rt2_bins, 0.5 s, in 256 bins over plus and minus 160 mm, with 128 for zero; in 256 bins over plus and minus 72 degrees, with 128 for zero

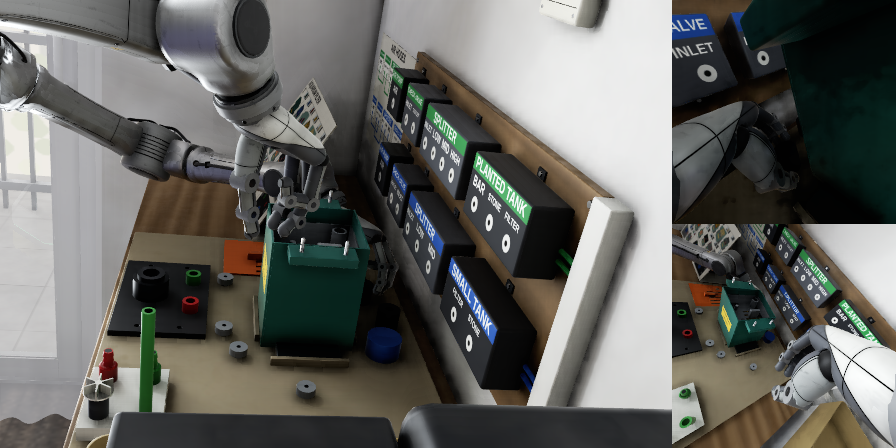R 572 -270 316, -7 -5 -100, 82 57 -8, 22, tips 15 32 134, 26 70 135, 7 70 135, -11 44 71. L 781 88 41, 6 -45 -89, -88 41 -26, 50, tips 13 -18 134, 26 -84 135, 7 -84 136, -11 -43 71. Base. Camera 516 -941 623, 18 90 -40, 98 -13 14

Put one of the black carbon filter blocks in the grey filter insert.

0 128 128 128 128 128 128 202 128 128 128 128 128 128 128 128 128 128 128 128 128 128 128 128 128 128 169 129 123 128 128 134 128 128 136 128 128 128 128 128 128 128
